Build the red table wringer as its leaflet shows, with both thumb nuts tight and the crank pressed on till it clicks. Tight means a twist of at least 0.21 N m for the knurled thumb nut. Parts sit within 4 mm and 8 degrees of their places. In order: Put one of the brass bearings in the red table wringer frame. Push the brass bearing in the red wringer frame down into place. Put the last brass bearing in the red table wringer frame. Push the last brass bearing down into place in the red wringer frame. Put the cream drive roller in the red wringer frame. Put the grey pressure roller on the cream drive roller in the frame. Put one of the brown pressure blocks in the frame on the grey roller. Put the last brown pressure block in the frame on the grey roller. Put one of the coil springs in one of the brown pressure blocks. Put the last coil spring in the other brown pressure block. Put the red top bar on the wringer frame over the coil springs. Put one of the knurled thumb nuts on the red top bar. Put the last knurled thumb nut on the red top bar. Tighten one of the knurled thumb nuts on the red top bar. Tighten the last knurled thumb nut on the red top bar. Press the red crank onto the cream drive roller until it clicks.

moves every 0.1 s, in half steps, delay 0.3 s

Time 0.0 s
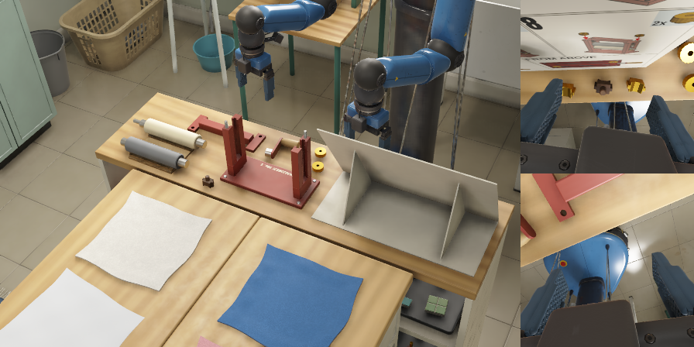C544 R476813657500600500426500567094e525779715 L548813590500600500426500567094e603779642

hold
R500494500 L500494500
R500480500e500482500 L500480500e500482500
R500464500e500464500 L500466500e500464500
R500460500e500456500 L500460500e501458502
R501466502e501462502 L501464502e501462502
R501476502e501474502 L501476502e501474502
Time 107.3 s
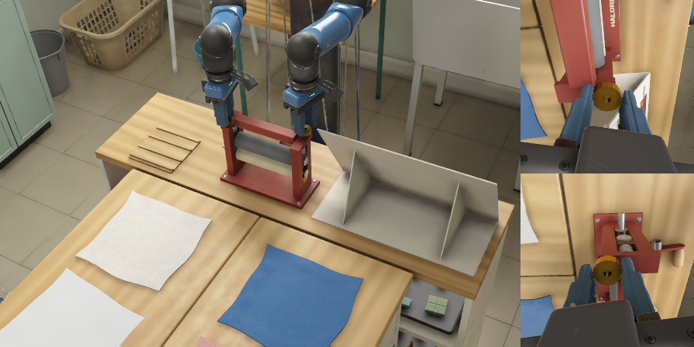C544 R459790599500600501553499585031e462754675 L509790585500600500583500555031e543745656

R500498500500572500500 L500498500500572500500
R500498500500542500500 L500498500498542501500
hold
hold
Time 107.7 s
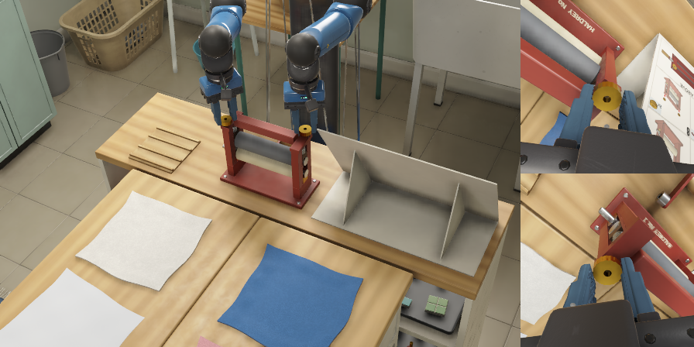C544 R459790599500600501596500527031e461754675 L509790585500600501599500485031e543745656

hold
hold
hold
R500496500 L500496500
hold
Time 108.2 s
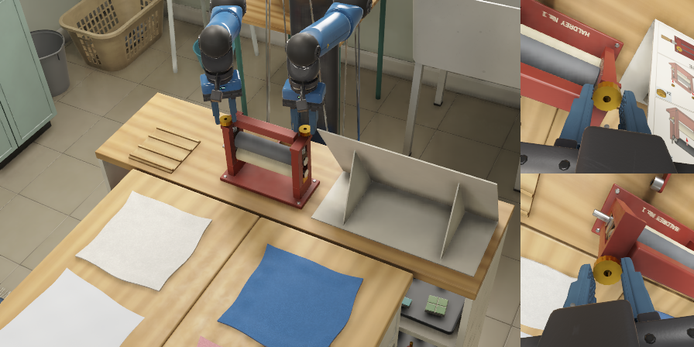C544 R459790599500600501599500515031e461754675 L509790585500600500596500473031e543745656

hold
R500496500498500501508 L500496500500500500508
hold
hold
R501498502
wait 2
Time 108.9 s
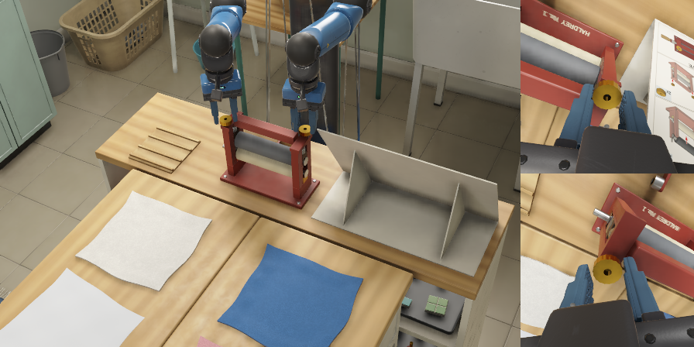C544 R459790598500600500599500515039e462754675 L509790585500600500596500473039e543745656

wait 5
L499500503
hold
L500500500
hold
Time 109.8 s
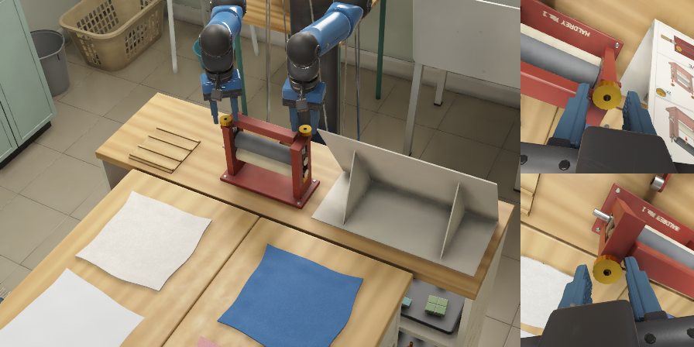C544 R459790599500600500599500515039e462754675 L509790585500600500596500473039e543745656

R500500500500496500500 L500500500500496500500
R500500500500470500500 L500500500500470500500
R500498500500440500500 L500498500500440500500
R500498500500416500500 L500498500500416500500
R500500500501400502500 L500500500500400500500
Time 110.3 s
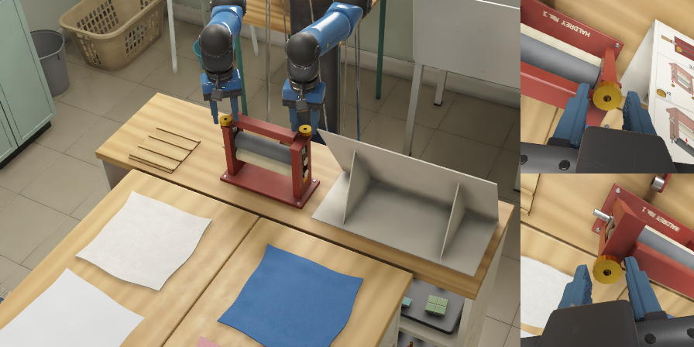C544 R459790599500600500597500525039e462754675 L509790585500600500599500483039e543745656

R501500502501394502500 L501500502500394500500
R501500502500392500500 L501500502500392500500
R500500500500392500500 L500500500500392500500
R500500500500392500500 L500500500500392500500
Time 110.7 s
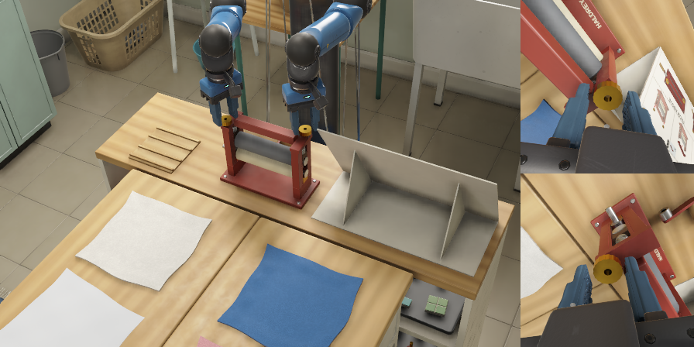C544 R459790598499600500564500577039e462754675 L509790585500600500590500544039e543745656

R500500500500392500500 L500498500500392500500
R500500500498394501500 L500498500500392500500
R500500500498394501500 L500500500500392500500
R500500500501392502500 L498500501500392500500
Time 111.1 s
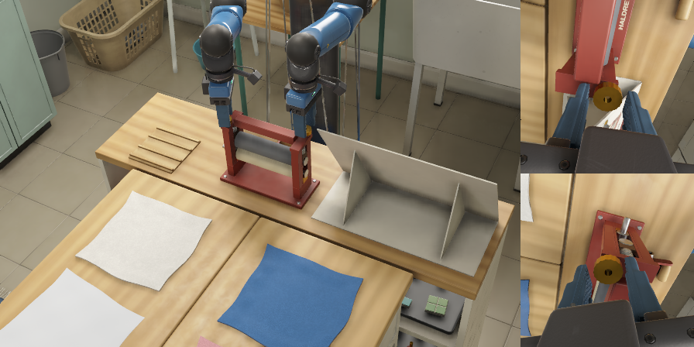C544 R459790599500600500487500599039e462754675 L509790585500600500528500596039e543745656

R500498500501392502500 L498498501500392500500
R501498502500392500500 L500498500501394502500
R501500502500392500500 L503500501501394502500
R500500500501392502500 L501500502500392500500
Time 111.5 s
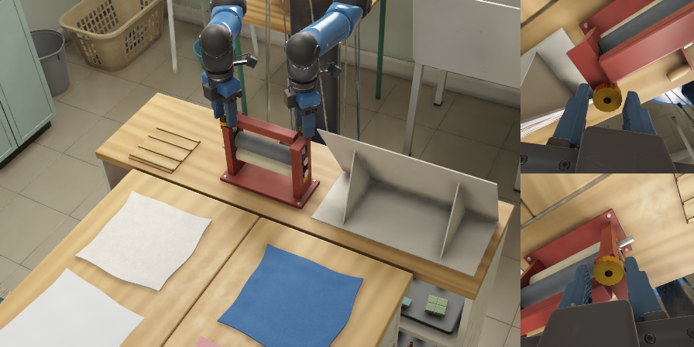C544 R459790598500600499418500557039e462754676 L509790585500600500448500586039e543745656

R500498500501392502500 L500500500502392499500
R501498502500392500500 L500500500500392500500
R500500500500392500500 L500498500500392500500
R500500500500394500500 L499498503500392500500
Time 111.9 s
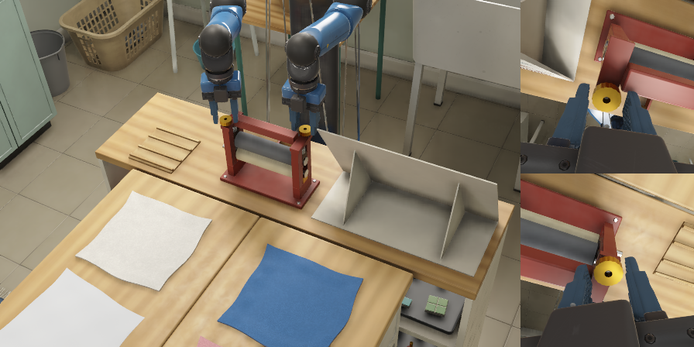C544 R459790598500600499402500478039e462754676 L509790585500600500402500520039e543745656

R500498500501394502500 L500498500500392500500
R499498503501392502500 L500500500500392500500
R501500502500392500500 L500500500500392500500
R501500502500392500500 L501500502500392500500
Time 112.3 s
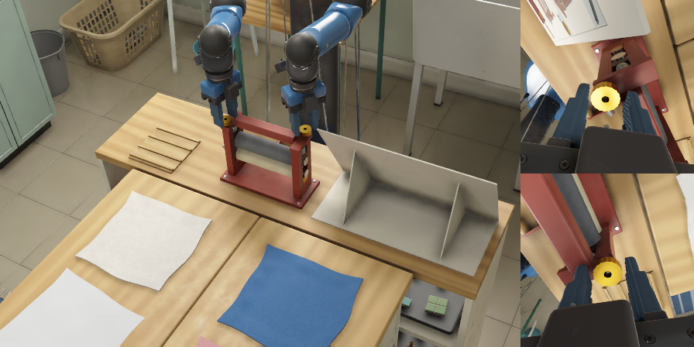C544 R459790598501600500450501414039e461754675 L509790585500600500419500441039e543745656

R500500500500392500500 L501498502500392500500
R500500500500392500500 L500498500500392500500
R498500501500392500500 L500500500500392500500
R499500503500394500500 L500500500500396500500
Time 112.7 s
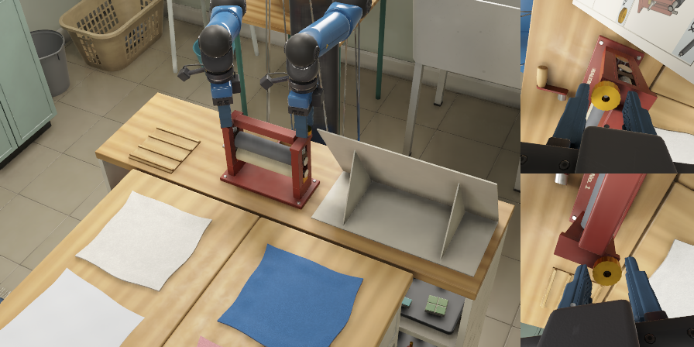C544 R459790599501600501540501408039e462754675 L509790585500600501499501400039e543745656

R501498502500408500500 L500500500500408500500
R500498500500428500500 L500498500500428500500
R500500500498460501500 L501498502500460500500
R500500500498488501500 L501500502500486500500
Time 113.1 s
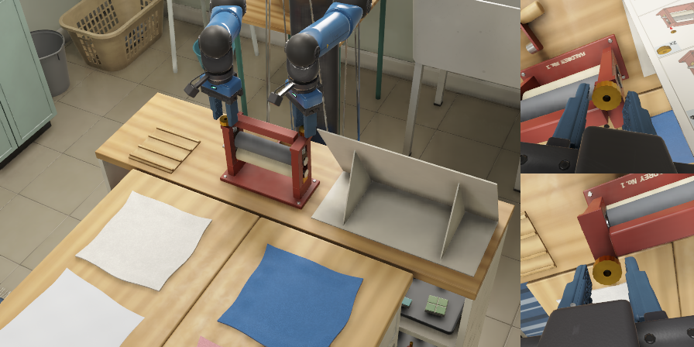C544 R459790599500600501590500456039e462754675 L509790585500600501564501423039e543745656

R501500502500498500500
R500498500
R500498500500500500490 L500498500500502500490
hold
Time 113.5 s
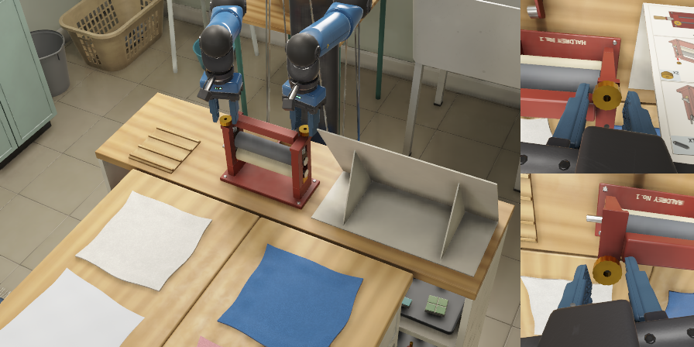C544 R459790599500600501598501480039e462754675 L509790585500600501582501442039e543745656

hold
hold
hold
hold
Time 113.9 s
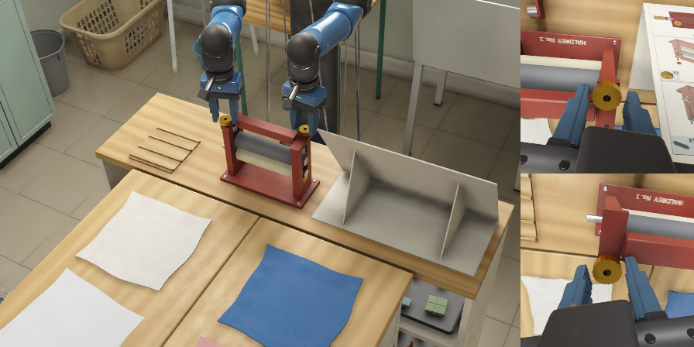C544 R459790599500600501598501480032e462754675 L509790585500600501581501442037e543745656

R501500502500500500497 L500500500498500501497
hold
hold
R501500502500530500500 L500500500500530500500
R501500502500564500500 L500500500500562500500
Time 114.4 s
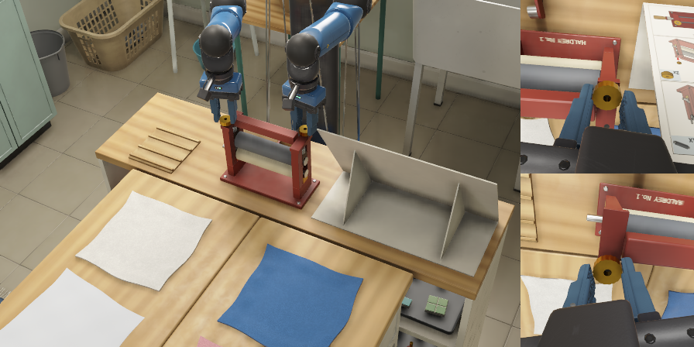C544 R459790599500600501598501480031e462754675 L509790585499600500581501442032e543745656

R502500499502586499500 L501500502500584500500
R502500499500600500500 L501498502500600500500
R500500500500606500500 L500498500500606500500
R500500500500608500500 L500498500500608500500
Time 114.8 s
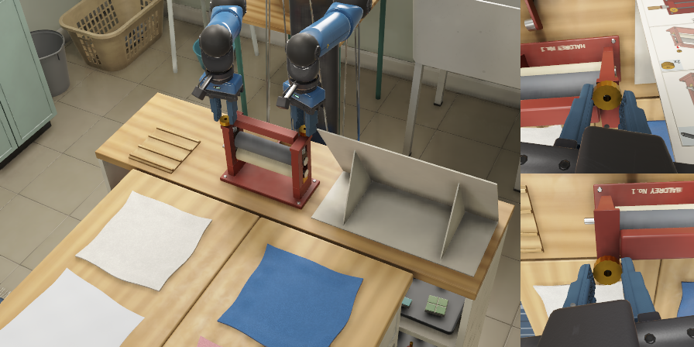C544 R459790599500600501587501450031e462754675 L509790585499600500559501419031e543745656

R500500500500608500500 L502498499500608500500
R502500499500608500500 L502498499498608501500
R502498499500608500500 L501498497498608501500
R500498500500608500500 L501498497500608500500
